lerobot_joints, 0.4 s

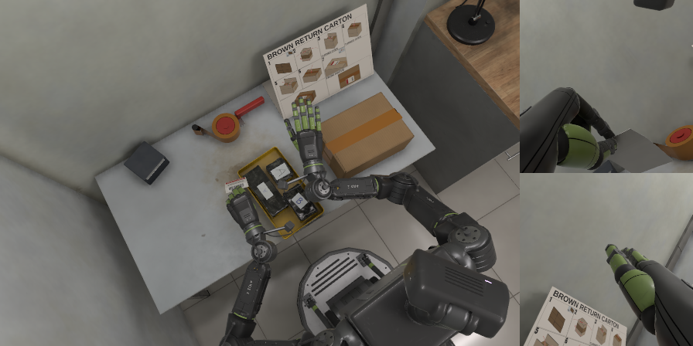R joints 45 11 -55 99 -49 -87 67, 611 -103 308, 77 -36 -52, 47 -23 85, 29, tips 55 104 74, 27 143 97, 4 153 102, -18 145 98, -40 123 85. L joints 32 46 -48 119 -21 -48 72, 567 167 241, 75 -11 -65, -64 9 -76, 0, tips 15 -43 123, 16 -53 125, 6 -45 62, -10 -43 56, -22 -42 51. Torso joints 424. Base. Camera 228 228 1482, 27 -12 -96, -58 -82 -6
{"right_j1.pos": 44.6, "right_j2.pos": 10.8, "right_j3.pos": -54.5, "right_j4.pos": 98.9, "right_j5.pos": -49.4, "right_j6.pos": -87.1, "right_j7.pos": 67.1, "right_grip.pos": 31, "right_thumb_x.pos": 55.4, "right_thumb_y.pos": 103.7, "right_thumb_z.pos": 74.1, "right_index_x.pos": 26.7, "right_index_y.pos": 143.2, "right_index_z.pos": 96.6, "right_middle_x.pos": 4.1, "right_middle_y.pos": 153.1, "right_middle_z.pos": 102.2, "right_ring_x.pos": -17.7, "right_ring_y.pos": 144.9, "right_ring_z.pos": 97.5, "right_little_x.pos": -39.7, "right_little_y.pos": 123.2, "right_little_z.pos": 85.2, "left_j1.pos": 32.0, "left_j2.pos": 46.3, "left_j3.pos": -48.5, "left_j4.pos": 118.9, "left_j5.pos": -20.7, "left_j6.pos": -48.4, "left_j7.pos": 72.2, "left_grip.pos": 0, "left_thumb_x.pos": 14.9, "left_thumb_y.pos": -43.1, "left_thumb_z.pos": 123.4, "left_index_x.pos": 16.4, "left_index_y.pos": -53.2, "left_index_z.pos": 125.0, "left_middle_x.pos": 6.4, "left_middle_y.pos": -45.1, "left_middle_z.pos": 62.4, "left_ring_x.pos": -9.9, "left_ring_y.pos": -42.9, "left_ring_z.pos": 55.6, "left_little_x.pos": -21.9, "left_little_y.pos": -41.7, "left_little_z.pos": 50.7, "t1.pos": 424.0, "forward.pos": 0.0, "left.pos": 0.0, "turn_left.pos": 0.0}

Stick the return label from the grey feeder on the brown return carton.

{"right_j1.pos": 44.8, "right_j2.pos": 10.3, "right_j3.pos": -54.8, "right_j4.pos": 98.7, "right_j5.pos": -49.7, "right_j6.pos": -87.3, "right_j7.pos": 66.9, "right_grip.pos": 31, "right_thumb_x.pos": 56.0, "right_thumb_y.pos": 103.5, "right_thumb_z.pos": 74.0, "right_index_x.pos": 26.9, "right_index_y.pos": 142.7, "right_index_z.pos": 96.9, "right_middle_x.pos": 4.1, "right_middle_y.pos": 153.2, "right_middle_z.pos": 102.0, "right_ring_x.pos": -17.8, "right_ring_y.pos": 145.0, "right_ring_z.pos": 97.4, "right_little_x.pos": -39.6, "right_little_y.pos": 123.3, "right_little_z.pos": 85.4, "left_j1.pos": 31.7, "left_j2.pos": 46.9, "left_j3.pos": -48.2, "left_j4.pos": 119.0, "left_j5.pos": -20.8, "left_j6.pos": -48.0, "left_j7.pos": 72.6, "left_grip.pos": 0, "left_thumb_x.pos": 17.7, "left_thumb_y.pos": -52.8, "left_thumb_z.pos": 119.2, "left_index_x.pos": 18.3, "left_index_y.pos": -40.8, "left_index_z.pos": 120.0, "left_middle_x.pos": 6.4, "left_middle_y.pos": -45.1, "left_middle_z.pos": 62.4, "left_ring_x.pos": -10.0, "left_ring_y.pos": -43.1, "left_ring_z.pos": 55.6, "left_little_x.pos": -21.5, "left_little_y.pos": -41.7, "left_little_z.pos": 50.6, "t1.pos": 424.0, "forward.pos": 15.8, "left.pos": -109.8, "turn_left.pos": -4.3}
